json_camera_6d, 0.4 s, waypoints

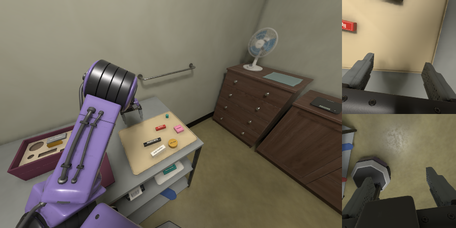R 606 142 286, 0 76 64, 92 26 -31, 94. L -225 31 688, 2 80 60, -89 28 -35, 85. Base. Camera 596, 0 -76 -65
{"right": {"position": [0.606, 0.142, 0.286], "rotation": [0.400, -0.591, 0.700, 0.917, 0.257, -0.306], "gripper": 0.094}, "left": {"position": [-0.225, 0.031, 0.688], "rotation": [0.451, 0.527, -0.720, -0.892, 0.285, -0.351], "gripper": 0.085}, "base": [0.000, 0.000, 0.000]}

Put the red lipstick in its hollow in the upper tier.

{"right": {"position": [0.606, 0.142, 0.286], "rotation": [0.400, -0.591, 0.700, 0.917, 0.258, -0.305], "gripper": 0.094}, "left": {"position": [-0.077, 0.027, 0.731], "rotation": [0.437, 0.572, -0.695, -0.900, 0.280, -0.335], "gripper": 0.085}, "base": [0.000, 0.000, 0.000]}
